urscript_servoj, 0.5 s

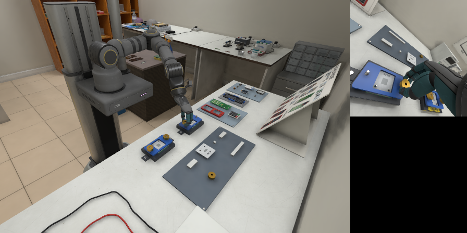R joints -91 82 -84 123 95 44 -13, 471 97 849, 0 0 -100, 92 -39 0, 18, tips 13 23 104, 20 53 105, 5 53 106. Torso joints 534. Base. Camera 830 -397 1315, -52 62 -59, 74 67 4
servoj([-1.5825, 1.4374, -1.4603, 2.1522, 1.6531, 0.7727, -0.2226])
rq_move(199)
set_thumb([0.013, 0.023, 0.104])
set_index([0.020, 0.053, 0.105])
set_middle([0.005, 0.053, 0.106])
set_torso([0.534])
set_base([0.000, 0.000, 0.0000])

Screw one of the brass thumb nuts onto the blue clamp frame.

servoj([-1.5903, 1.4225, -1.4889, 2.1566, 1.6202, 0.7879, -0.2140])
rq_move(246)
set_thumb([0.013, 0.032, 0.102])
set_index([0.019, 0.049, 0.104])
set_middle([0.005, 0.048, 0.104])
